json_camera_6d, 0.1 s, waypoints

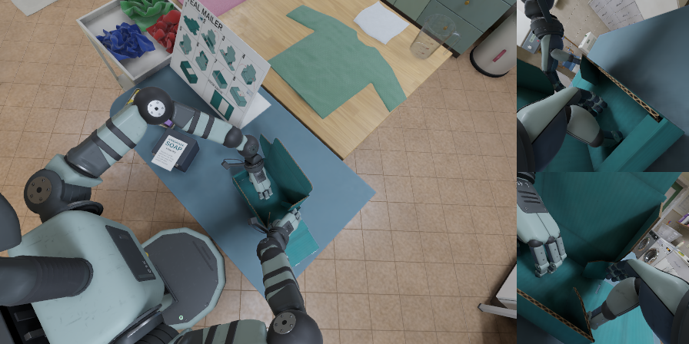R 76 154 914, -17 0 98, 86 -50 15, 81, tips 9 -5 103, 14 93 101, 2 85 106, -10 89 102. L -3 63 975, -5 33 94, -51 -82 26, 47, tips 12 -9 104, 18 -69 105, 3 -69 105, -11 -70 102. Base. Camera 1814, 6 -33 -94
{"right": {"position": [0.076, 0.154, 0.914], "rotation": [-0.488, -0.869, -0.085, 0.855, -0.496, 0.151], "gripper": 0.081, "thumb": [0.009, -0.005, 0.103], "index": [0.014, 0.093, 0.101], "middle": [0.002, 0.085, 0.106], "ring": [-0.010, 0.089, 0.102]}, "left": {"position": [-0.003, 0.063, 0.975], "rotation": [-0.858, 0.468, -0.210, -0.510, -0.820, 0.258], "gripper": 0.047, "thumb": [0.012, -0.009, 0.104], "index": [0.018, -0.069, 0.105], "middle": [0.003, -0.069, 0.105], "ring": [-0.011, -0.070, 0.102]}, "base": [0.000, 0.000, 0.000]}

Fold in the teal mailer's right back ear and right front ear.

{"right": {"position": [0.074, 0.148, 0.915], "rotation": [-0.495, -0.864, -0.092, 0.850, -0.503, 0.155], "gripper": 0.076, "thumb": [0.013, 0.000, 0.105], "index": [0.018, 0.087, 0.104], "middle": [0.003, 0.088, 0.105], "ring": [-0.010, 0.092, 0.102]}, "left": {"position": [-0.006, 0.066, 0.988], "rotation": [-0.856, 0.468, -0.218, -0.511, -0.827, 0.232], "gripper": 0.054, "thumb": [0.013, -0.009, 0.105], "index": [0.017, -0.077, 0.105], "middle": [0.003, -0.073, 0.106], "ring": [-0.011, -0.071, 0.102]}, "base": [0.000, 0.000, 0.000]}
